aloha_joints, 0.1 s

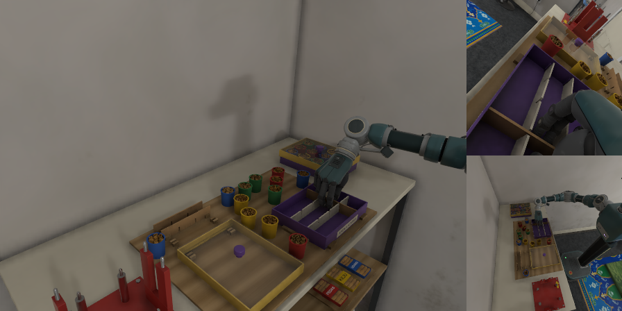R joints 41 60 -40 78 107 -83 -83, 508 -318 881, 1 7 -100, 3 100 7, 15, tips 15 32 125, 24 62 126, 6 62 126, -10 40 65, -22 40 57. Torso joints 708. Base. Camera 138 457 1412, 64 -64 -43, -70 -71 2
[0.711, 1.045, -0.701, 1.365, 1.871, -1.448, -1.452, 0.15, 0.015, 0.032, 0.125, 0.024, 0.062, 0.126, 0.006, 0.062, 0.126, -0.010, 0.040, 0.065, -0.022, 0.040, 0.057, 0.708, 0.000, 0.000, 0.000]

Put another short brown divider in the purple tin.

[0.714, 1.049, -0.699, 1.370, 1.874, -1.452, -1.447, 0.15, 0.015, 0.032, 0.125, 0.024, 0.061, 0.126, 0.006, 0.061, 0.126, -0.010, 0.041, 0.066, -0.022, 0.040, 0.058, 0.708, 0.000, 0.000, 0.000]
